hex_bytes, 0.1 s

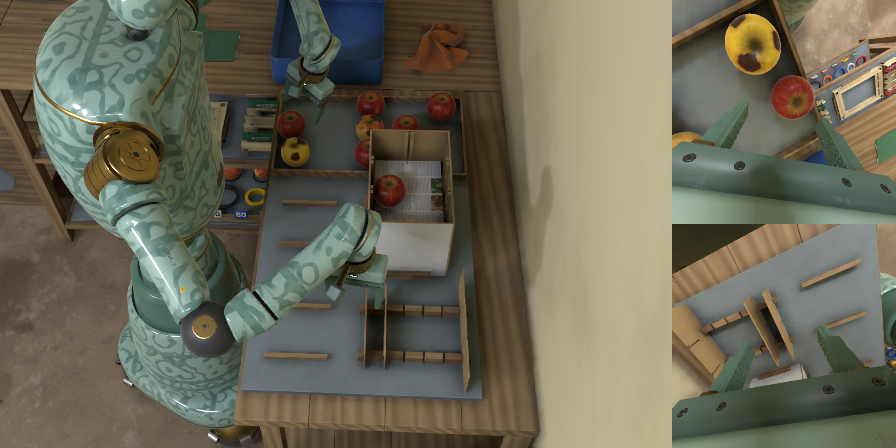R 11 1248 801, -1 100 0, -98 -1 21, 78. L -109 1333 1402, -25 96 9, -72 -25 65, 84. Base. Camera 1454, -2 79 62, 100 2 0

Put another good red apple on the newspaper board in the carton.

8008008008008008004AC7F582782A7FA7F67ED3D6800800800
